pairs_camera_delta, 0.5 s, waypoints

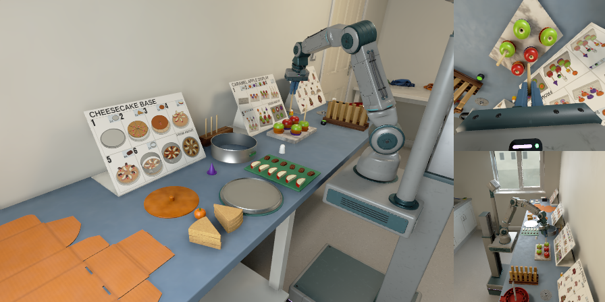R 347 -313 1476, -6 76 65, -99 3 -12, 7. Base. Camera 544, 3 -91 -42

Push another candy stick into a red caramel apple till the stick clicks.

position x=+46 y=-3 z=+43 rotation rx=+0.2 ry=+0.0 rz=-0.1 grip=-7 | base forward=+0 left=+0 turn_left=+0.0
